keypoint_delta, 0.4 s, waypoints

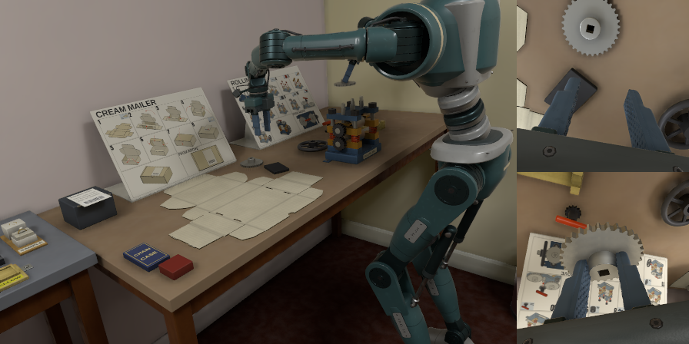R 327 237 1642, -40 91 11, -24 1 -97, 28. L -21 348 1386, 1 100 -1, 61 0 79, 46. Base. Camera 471, -4 34 94, 99 10 0

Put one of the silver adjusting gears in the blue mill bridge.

R494485442482501427514500481 L453549504484500509514500492 B500500500
